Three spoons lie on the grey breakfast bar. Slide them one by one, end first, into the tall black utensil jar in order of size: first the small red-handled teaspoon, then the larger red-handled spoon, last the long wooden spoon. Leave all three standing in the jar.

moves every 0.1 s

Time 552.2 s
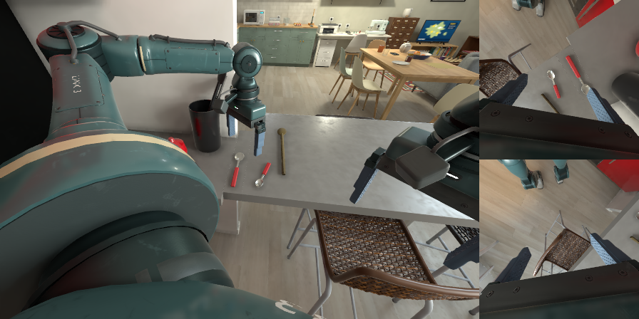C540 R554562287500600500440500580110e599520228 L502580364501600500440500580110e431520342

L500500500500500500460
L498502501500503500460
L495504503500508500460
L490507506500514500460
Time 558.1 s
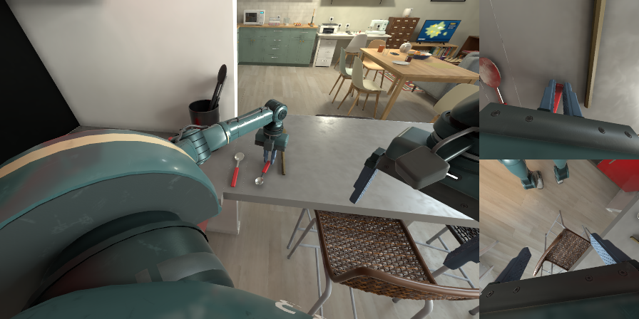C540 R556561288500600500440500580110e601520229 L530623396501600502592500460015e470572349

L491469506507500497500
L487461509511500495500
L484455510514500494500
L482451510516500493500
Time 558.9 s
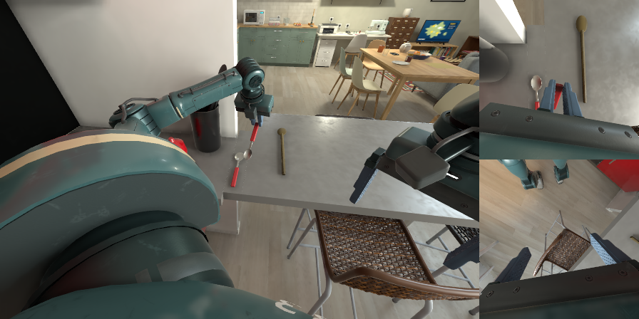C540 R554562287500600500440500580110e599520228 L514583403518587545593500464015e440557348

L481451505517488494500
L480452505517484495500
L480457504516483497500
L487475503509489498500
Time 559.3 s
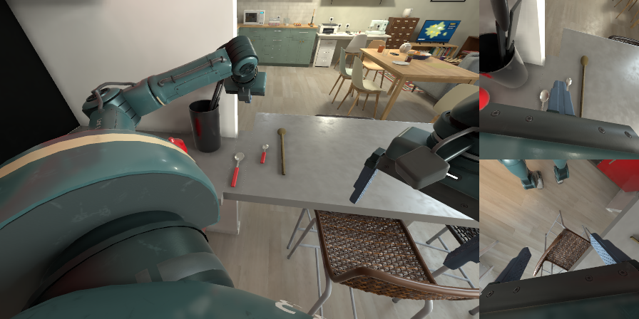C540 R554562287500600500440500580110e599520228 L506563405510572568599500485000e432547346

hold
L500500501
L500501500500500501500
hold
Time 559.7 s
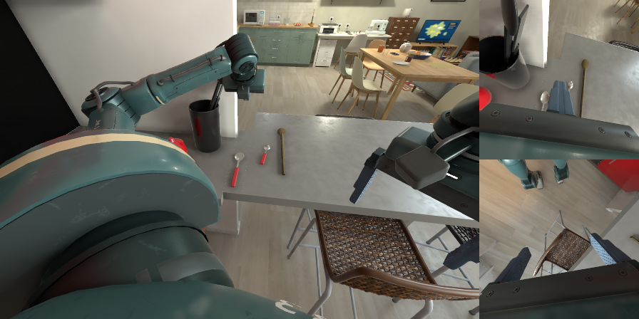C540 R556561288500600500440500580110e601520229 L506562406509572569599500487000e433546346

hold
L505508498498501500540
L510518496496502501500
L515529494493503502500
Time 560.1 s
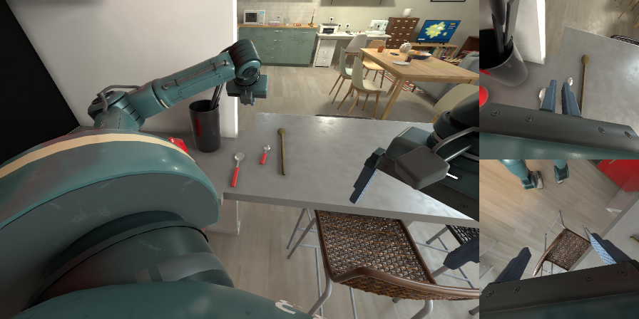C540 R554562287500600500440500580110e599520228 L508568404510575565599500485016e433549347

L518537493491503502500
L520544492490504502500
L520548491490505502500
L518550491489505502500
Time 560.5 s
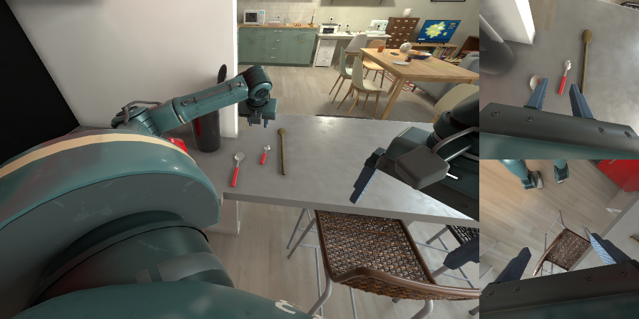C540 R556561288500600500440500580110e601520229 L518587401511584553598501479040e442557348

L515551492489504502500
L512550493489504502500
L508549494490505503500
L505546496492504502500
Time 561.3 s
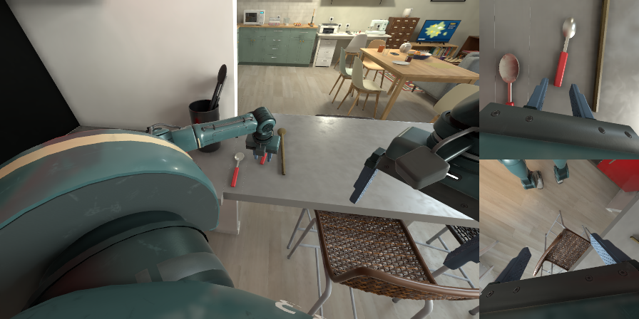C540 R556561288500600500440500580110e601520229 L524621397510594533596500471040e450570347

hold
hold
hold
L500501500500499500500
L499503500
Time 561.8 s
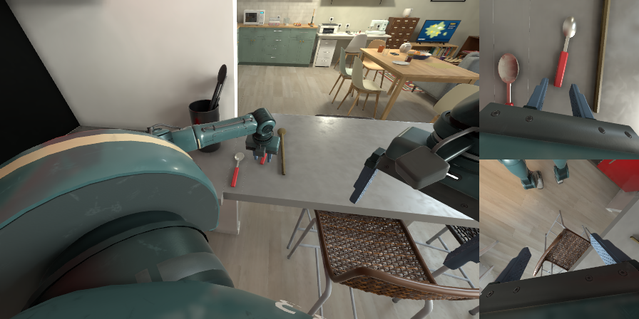C540 R554562287500600500440500580110e599520228 L522622397510594533595500470040e448571347

L499504500
L499505500
L500505500
L500505500
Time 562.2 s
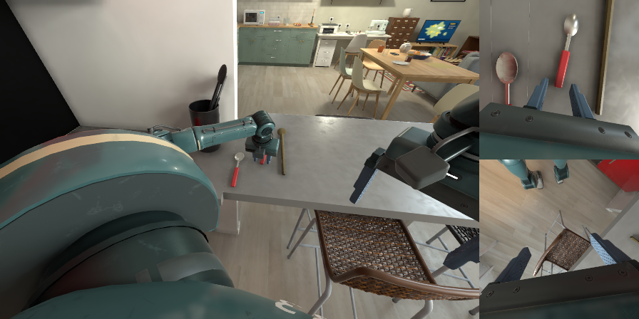C540 R554562287500600500440500580110e599520228 L522624397510594533595500470040e448572346

L500505500
L500506500
L500504500
hold
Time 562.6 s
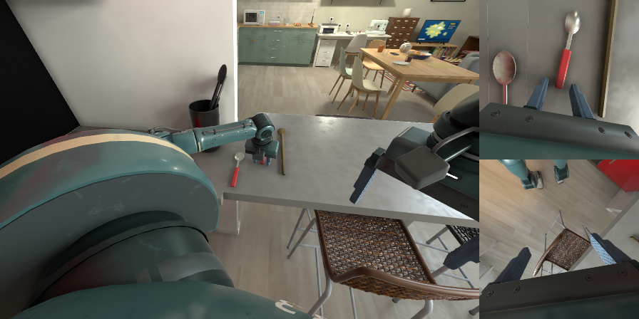C540 R556561288500600500440500580110e601520229 L523625397510594533596500471040e450572346

hold
L500500499500499500460
hold
hold
hold
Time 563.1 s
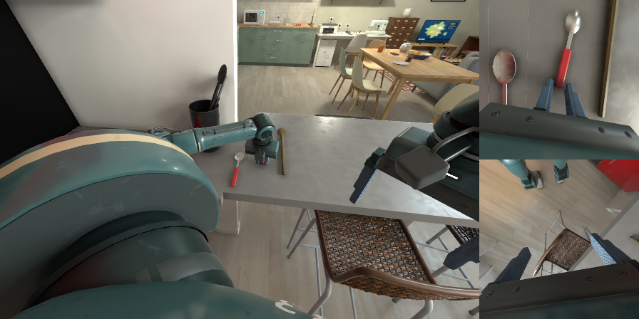C540 R554562287500600500440500580110e599520228 L522626397510594533596500471018e448572346

hold
hold
hold
hold
L501495500
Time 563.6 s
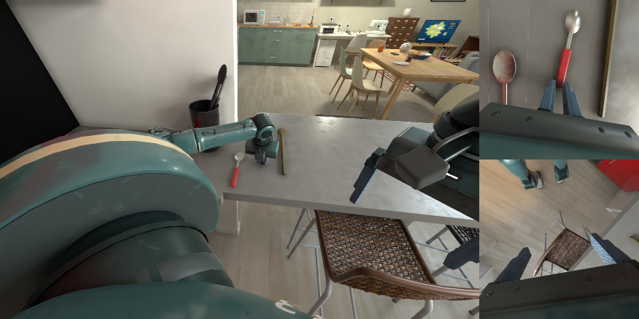C540 R554562287500600500440500580110e599520228 L522626397510594533596500471015e448572346

L501488499499498500500
L502478496497494500500
L503471492495490501500
L504464488492484502500
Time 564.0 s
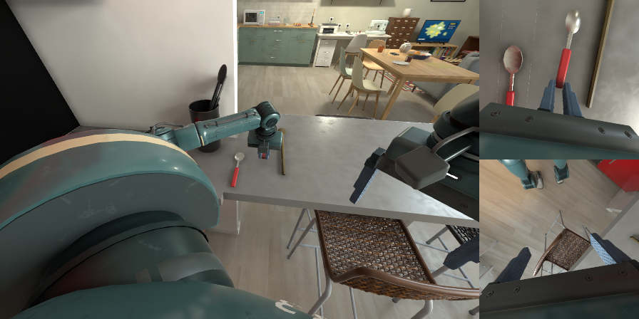C540 R554562287500600500440500580110e599520228 L523615394505596528598500482015e451571347

L505460486489480501500
L503457486488478500500
L501457486487477500500e519485509
L499456489486477499500e512475510
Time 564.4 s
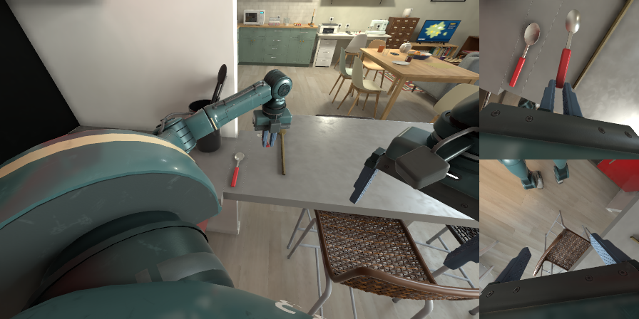C540 R556561288500600500440500580110e601520229 L525598389499599513599499513015e461566351

L496456492487477497500e504471509
L493456495487477496500e497469507
L489457498487478495500e493468506
L486458501488478494500e488471503
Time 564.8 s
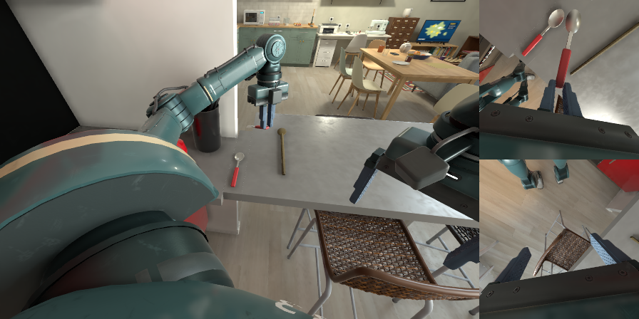C540 R554562287500600500440500580110e599520228 L520576386506599491587500549015e459553354

L483460505489477493500e485473501
L480462509490477492500e482476499
L477465512490477491500e481482497
L475468514491477489500e482491496
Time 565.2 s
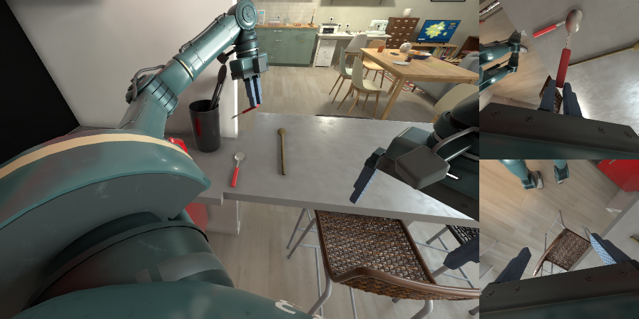C540 R554562287500600500440500580110e599520228 L512562389521596481567500574015e452543354

L473471517493477489500e482494496
L471474520494477489500e481494495
L470476523494477488500e481494494
L469480524495478487500
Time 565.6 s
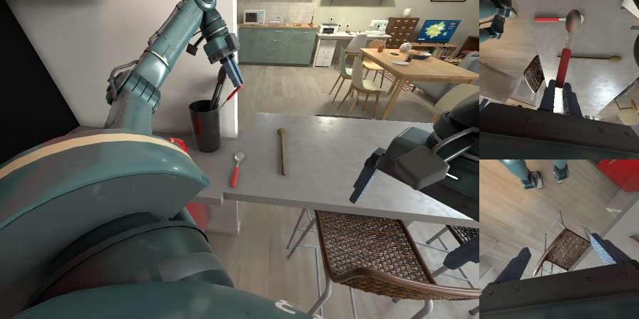C540 R554562287500600500440500580110e599520228 L498549399548586483533500594015e443541351

L468484526497478487500
L468487527498477487500
L467488529499477487500
L466491530500477487500
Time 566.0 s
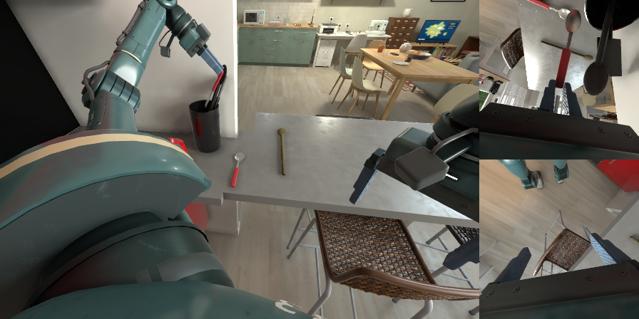C540 R554562287500600500440500580110e599520228 L485544410565576498503500600015e434539348

L465494530501477487500
L466497529502479488500
L469499527503480489500
L476500521503484492500
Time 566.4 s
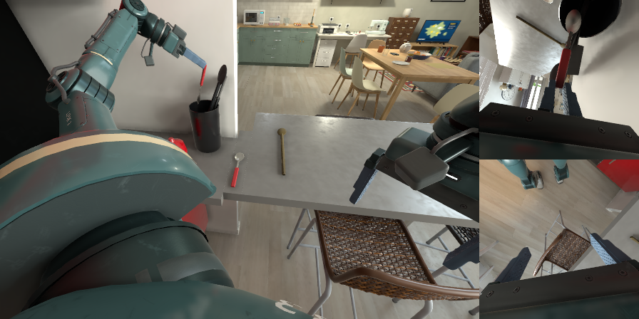C540 R556561288500600500440500580110e601520229 L470542424575561526467500594015e425537341

L483500515503489494500
L492500508
L497501503500498499500
hold
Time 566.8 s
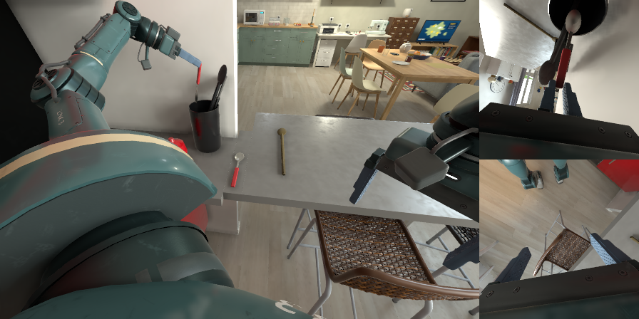C540 R556561288500600500440500580110e601520229 L466542427575557533460500592015e422536339

hold
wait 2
L501500499
L502500499
hold
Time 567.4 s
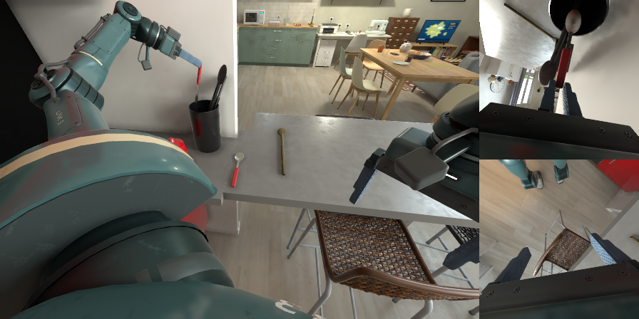C540 R556561288500600500440500580110e601520229 L467542427575557533460500592015e422535338

hold
L500505500
L499512500500501501500
L499521500
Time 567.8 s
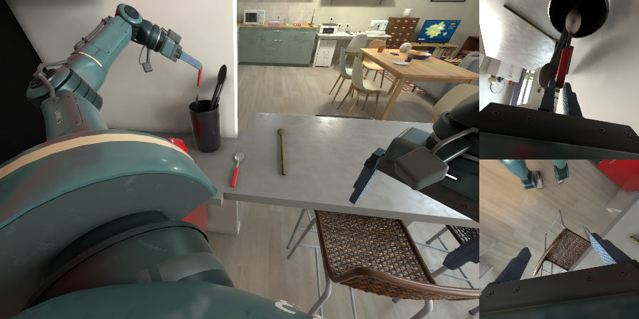C540 R554562287500600500440500580110e599520228 L466545427575558532461500592015e419536338

L499529500
L499535499
L499538499
L499539500
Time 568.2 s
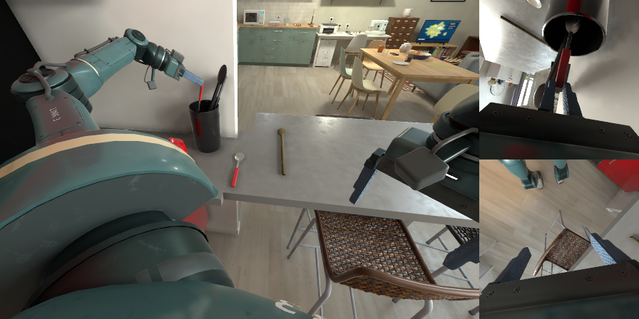C540 R554562287500600500440500580110e599520228 L465557427575558532461499592015e416535335

L500538500
L500535500
L500531499
L500525499
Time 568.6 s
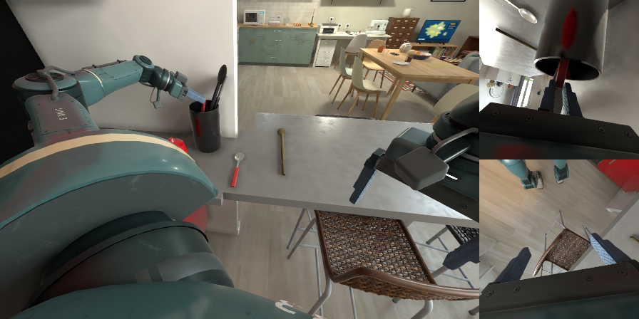C540 R556561288500600500440500580110e601520229 L466573427575558533460499592015e418536335

L500519500
L500514500
L500509500500500500510
L500504500
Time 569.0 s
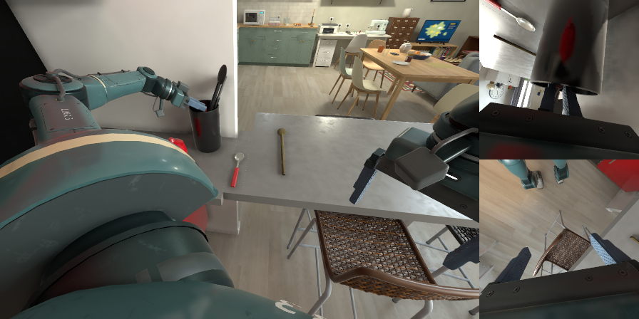C540 R556561288500600500440500580110e601520229 L467581427575558533461499592015e418537336

hold
hold
hold
hold
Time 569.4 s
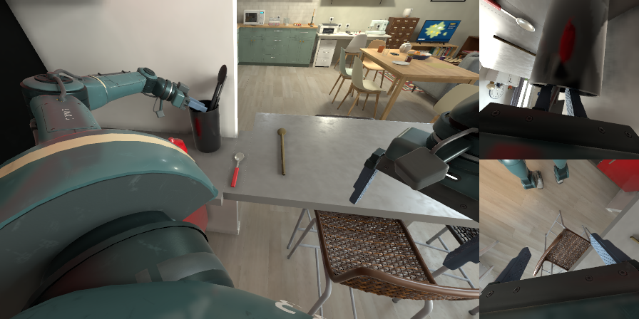C540 R554562287500600500440500580110e599520228 L465582427575558532461499592025e417537336

hold
hold
L499500500
hold
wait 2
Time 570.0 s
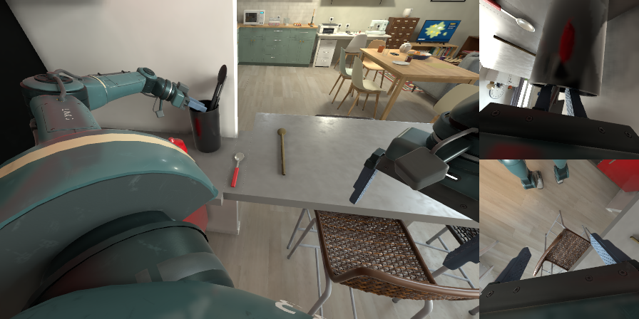C540 R554562287500600500440500580110e599520228 L465582427575558532461499592025e417537336

L496494498
L493488496499500499500
L491483492498500501500
L491480487498502503500
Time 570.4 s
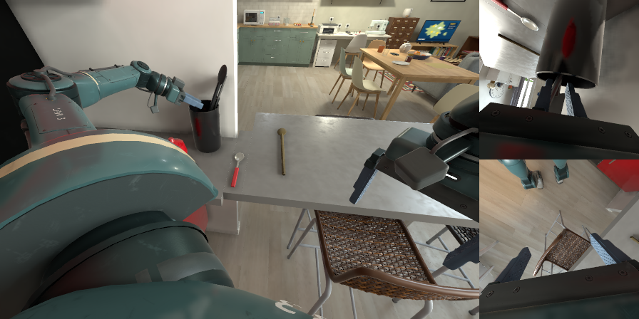C540 R556561288500600500440500580110e601520229 L463576424574559531461501592025e416535334

L494482480498505507500
L500487474497509510500
L506494470496515513500
L510500468496519515515
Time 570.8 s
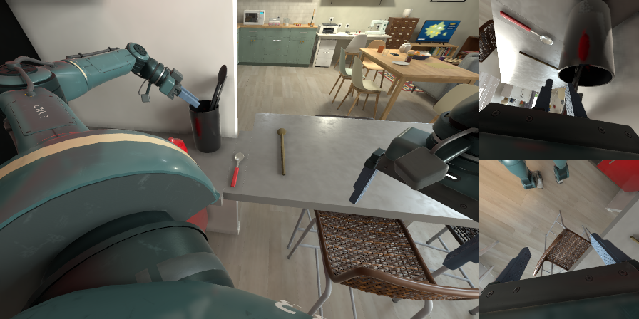C540 R554562287500600500440500580110e599520228 L463571412568572516478500598025e412532330

L511505468497521515500
L511507469498522515500
L510509470499523515500
L510511472501523515500
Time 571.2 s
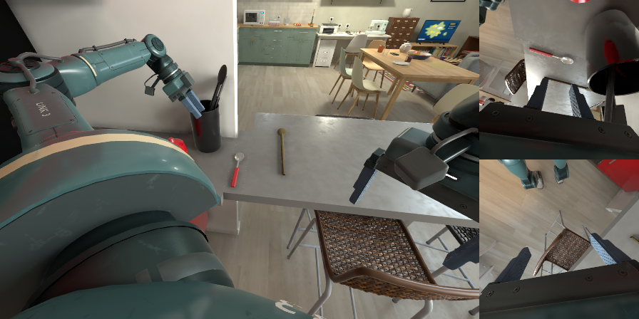C540 R554562287500600500440500580110e599520228 L467574400553585496507500600040e413531332

L510513473502522514500
L509513474503522514500
L509514475505522514500
L510516477506522513500
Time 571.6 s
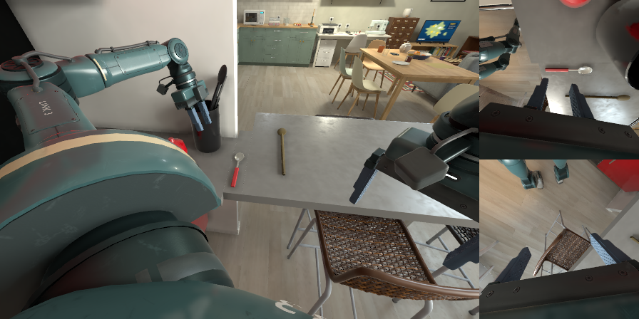C540 R556561288500600500440500580110e601520229 L473581388527596487544500590040e416530333

L510517478507523513500
L510517480508523512500
L510518481509522511500e501505502
L510519482510522510500e503504503
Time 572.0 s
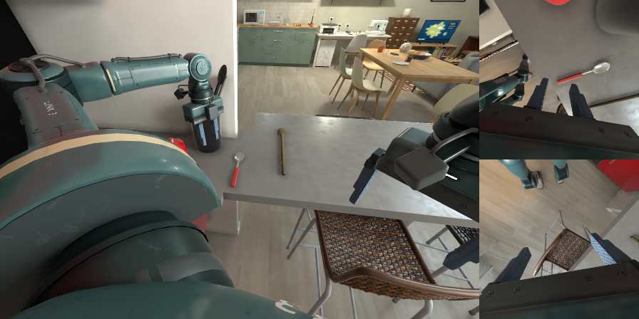C540 R554562287500600500440500580110e599520228 L475588379507600493569500572040e415531334

L511519484511522509500
L512520485512522509500
L513521487513522508500
L514521488513522506500
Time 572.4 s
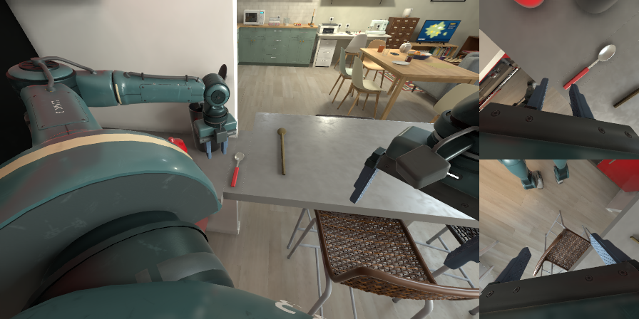C540 R554561287500600500440500580110e599520228 L481598372493599515591500541040e417532335

L514522489512522504500
L515524491511523503500
L518526492509524501500
L519527493506523500500
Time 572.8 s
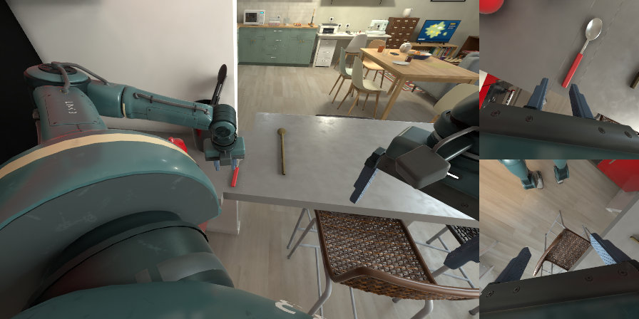C540 R554561287500600500440500580110e599520228 L488607369497595531599500511040e419534337

L517528496503520500500
L514528498501516500500
L509523499501509500500
L504516500500504499500
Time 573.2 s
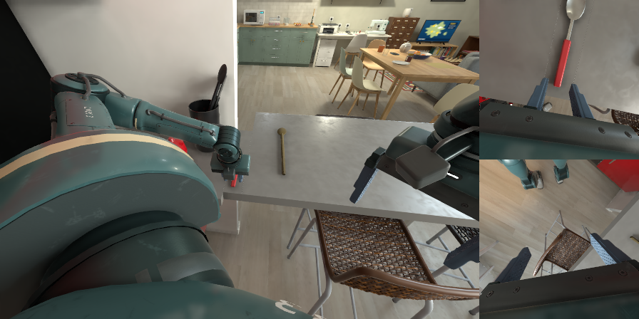C540 R556561288500600500440500580110e601520229 L495618368504594534599501488040e425538341

L501508500
L500502500500500500500
hold
hold
L500500500
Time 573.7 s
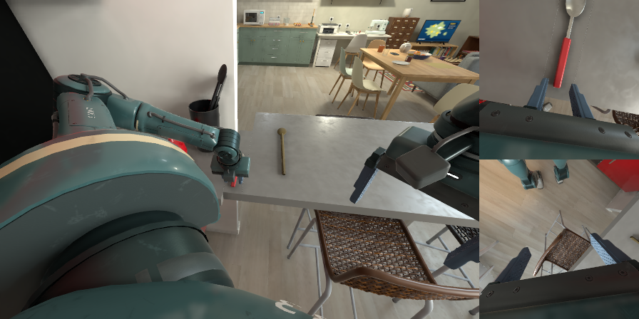C540 R554561287500600500440500580110e599520228 L494621368505594534599500486040e423539341

L499502500
L498504501
L499505501
L499505500
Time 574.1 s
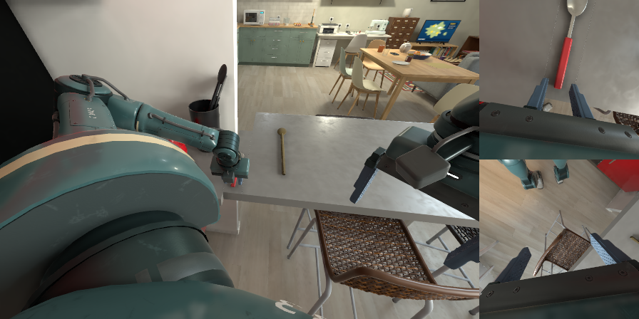C540 R554561287500600500440500580110e599520228 L494623368505594534599500486040e423539341

L500506500
L500506500
L500505500
L500504500
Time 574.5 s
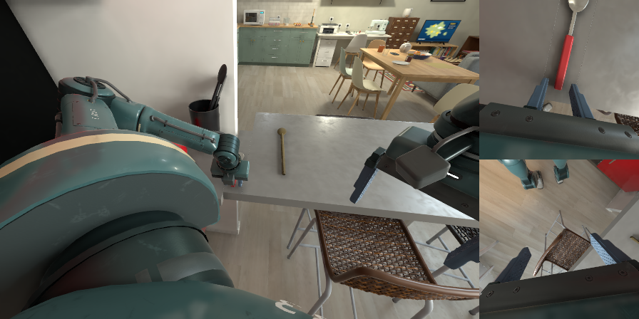C540 R556561288500600500440500580110e601520229 L495625368504594534599500487040e426540342

hold
hold
L500500500500500500460
hold
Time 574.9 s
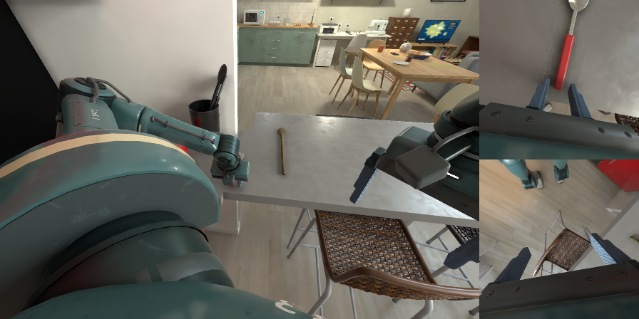C540 R554561287500600500440500580110e599520228 L494626368505594534599500486031e424541342

hold
hold
hold
hold
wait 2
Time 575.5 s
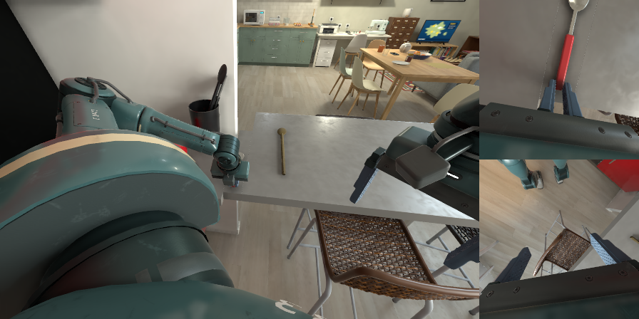C540 R554561287500600500440500580110e599520228 L494626368505594534599500486015e424541342

L500494500500499500500
L499488499499498500500
L499479498497494500500
L498472498494490500500
